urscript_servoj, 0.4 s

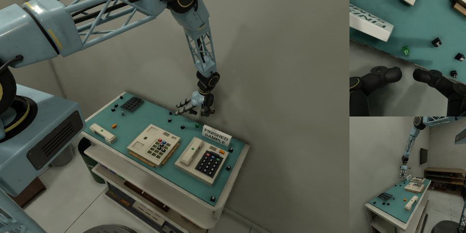R joints 26 76 3 77 12 24 -139, 775 -278 113, 12 9 -99, -23 97 6, 18, tips 0 -22 158, 30 124 158, 0 19 160, -30 122 160. Torso joints 905. Base. Camera -98 -452 896, 69 25 -68, 37 -93 3
servoj([0.4492, 1.3244, 0.0494, 1.3381, 0.2102, 0.4141, -2.4303])
rq_move(225)
set_thumb([0.000, -0.022, 0.158])
set_index([0.030, 0.124, 0.158])
set_middle([0.000, 0.019, 0.160])
set_ring([-0.030, 0.122, 0.160])
set_torso([0.905])
set_base([0.000, 0.000, 0.0000])

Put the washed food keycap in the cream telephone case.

servoj([0.4523, 1.4332, 0.0578, 1.2358, 0.1894, 0.4160, -2.4271])
set_index([0.030, 0.125, 0.157])
set_ring([-0.030, 0.125, 0.156])
set_base([0.000, 0.000, 0.0003])
